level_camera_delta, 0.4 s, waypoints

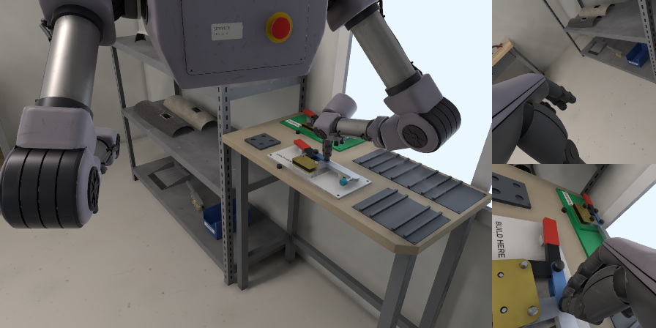R 263 576 1093, 1 100 0, 15 -1 99, 1, tips 15 37 125, 21 52 125, 5 56 126, -11 40 62, -27 38 56. L -370 513 761, 0 100 0, 36 0 -93, 96, tips 15 12 123, 26 -105 124, 5 -106 125, -16 -106 122, -40 -102 103. Base. Camera 628, 0 49 87, 100 0 0

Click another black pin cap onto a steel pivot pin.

R476484500500480500501t500499500i500502500m500500499r500500500l500500500 L499499499500500500500 B500500500
